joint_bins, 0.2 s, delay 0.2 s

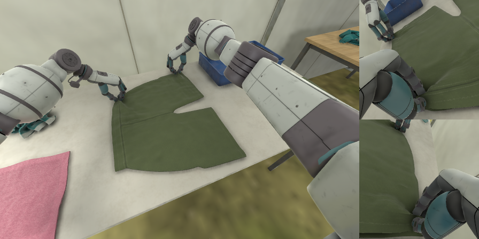R joints 105 22 -62 24 101 -78 -82, 970 -284 19, 0 0 -100, 25 97 0, 3, tips 22 49 151, 30 69 152, 6 74 153. L joints 95 32 -64 73 92 -68 -47, 847 87 20, 0 0 -100, -20 98 0, 1, tips 22 -50 150, 30 -71 153, 6 -72 153. Torso joints 392. Base. Head -20 52. Camera 219 -25 536, 58 -21 -78, -34 -94 0

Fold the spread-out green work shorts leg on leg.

129 126 128 124 128 128 126 0 128 129 128 128 127 128 128 127 129 128 127 128 127 128 128 128 0 128 126 127 128 129 127 128 129 127 128 128 128 128 128 128
